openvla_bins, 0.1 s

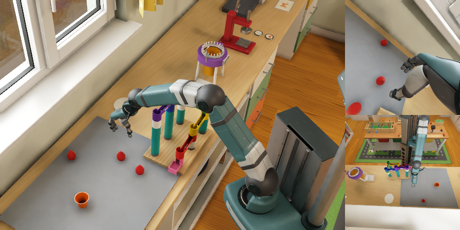R -213 69 1931, 10 77 63, -81 -30 50, 68, tips 15 5 124, 21 88 125, 4 88 126. Base. Camera 1573, 5 -72 -70

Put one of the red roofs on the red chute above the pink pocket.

126 139 134 128 127 128 181 128 128 128 128 128 128 128 128 128 128 128 128
